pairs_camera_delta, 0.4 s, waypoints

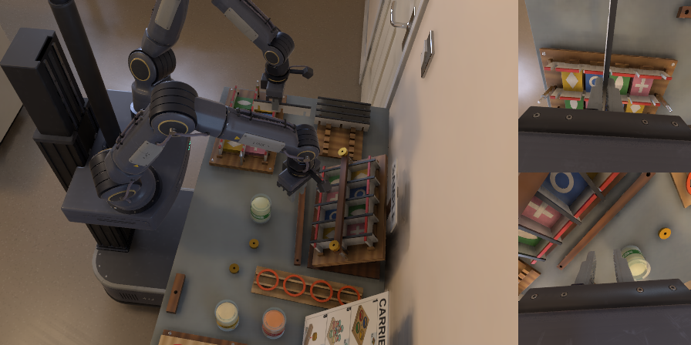R 99 56 1301, -2 55 83, -72 57 -39, 26. L 50 -207 1477, -1 55 83, -17 82 -54, 5. Base. Camera 1245, 1 -55 -83

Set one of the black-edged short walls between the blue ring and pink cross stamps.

R: position x=+0 y=+0 z=+0 | L: position x=-87 y=+1 z=+10 rotation rx=+0.0 ry=-0.3 rz=+0.2 grip=-5 | base forward=+0 left=+0 turn_left=+0.0
